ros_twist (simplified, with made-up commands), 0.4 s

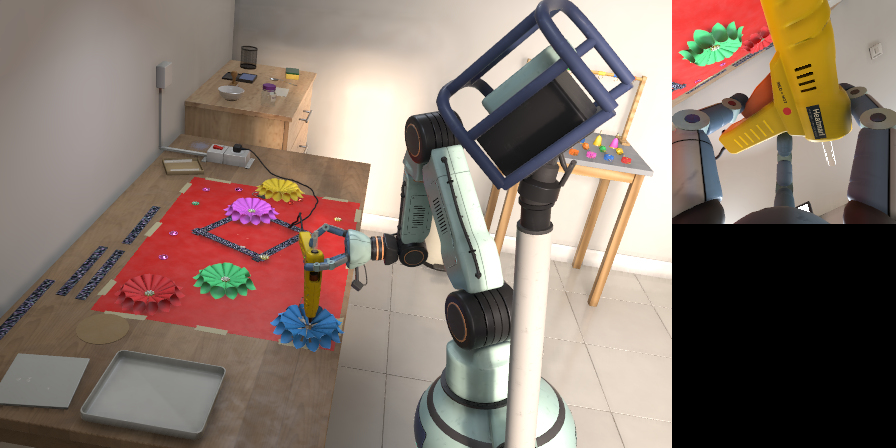R 346 -271 930, 98 19 -12, 0 53 85, 74, tips 0 -52 147, 61 32 147, -12 7 132. Base. Camera 222 1124 1722, 4 -89 -45, -99 -11 13

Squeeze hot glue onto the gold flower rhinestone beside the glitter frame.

twist: {linear: {x: 0.000, y: 0.000, z: 0.000}, angular: {x: 0.00, y: 0.00, z: 0.00}}
gripper: {position: 0.060}
thumb: {thumb_x: 0.000, thumb_y: -0.002, thumb_z: 0.000}
index: {index_x: 0.000, index_y: 0.000, index_z: 0.000}
middle: {middle_x: 0.000, middle_y: 0.000, middle_z: 0.000}
cmd_vel: {linear: {x: 0.000, y: 0.000}, angular: {z: 0.000}}
